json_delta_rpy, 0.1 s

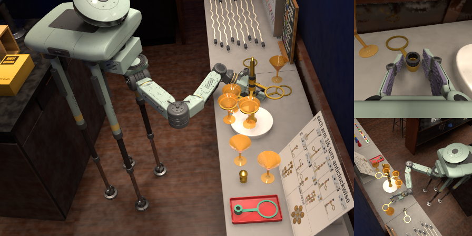R 816 189 890, 89 11 -44, 13 -99 0, 46. Base. Camera 1136 -1261 2209, -36 62 -70, 91 39 -12

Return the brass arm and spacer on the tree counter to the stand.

{"arm": {"grip": 0.05}}
